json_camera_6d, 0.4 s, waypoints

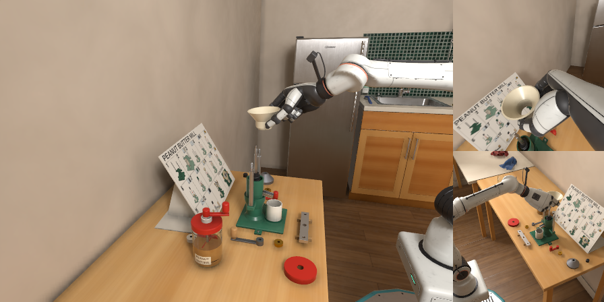R 137 -103 938, -72 67 16, -10 -34 94, 31, tips 21 31 177, 21 104 178, 9 64 90, -14 60 80, -31 59 72. Base. Camera 568, -1 -94 -34
{"arm": {"position": [0.137, -0.103, 0.938], "rotation": [-0.682, -0.660, -0.314, -0.104, -0.338, 0.936], "gripper": 0.031, "thumb": [0.021, 0.031, 0.177], "index": [0.021, 0.104, 0.178], "middle": [0.009, 0.064, 0.090], "ring": [-0.014, 0.060, 0.080], "little": [-0.031, 0.059, 0.072]}, "base": [0.000, 0.000, 0.000]}

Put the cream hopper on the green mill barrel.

{"arm": {"position": [0.106, -0.077, 0.895], "rotation": [-0.640, -0.754, -0.149, 0.180, -0.336, 0.924], "gripper": 0.016, "thumb": [0.023, 0.058, 0.170], "index": [0.024, 0.077, 0.172], "middle": [0.009, 0.064, 0.089], "ring": [-0.014, 0.060, 0.079], "little": [-0.030, 0.059, 0.073]}, "base": [0.000, 0.000, -0.001]}
